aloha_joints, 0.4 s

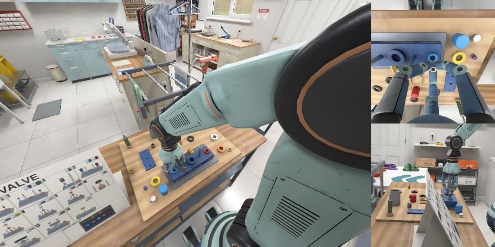R joints -13 -4 131 -3 44 -45, 297 66 118, 0 -1 -100, 50 86 -1, 8, tips 0 -11 146, 11 6 146, -10 6 146. Torso joints 243. Base. Camera 43 165 634, 60 -39 -70, -55 -84 0
[-0.219, -0.065, 2.293, -0.060, 0.759, -0.782, 0.05, 0.000, -0.011, 0.146, 0.011, 0.006, 0.146, -0.010, 0.006, 0.146, 0.243, 0.000, 0.000, 0.000]

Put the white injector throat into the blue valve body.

[-0.217, -0.033, 2.315, -0.060, 0.700, -0.782, 0.00, 0.000, 0.001, 0.139, -0.006, -0.003, 0.135, 0.006, -0.003, 0.135, 0.243, 0.000, 0.000, 0.000]
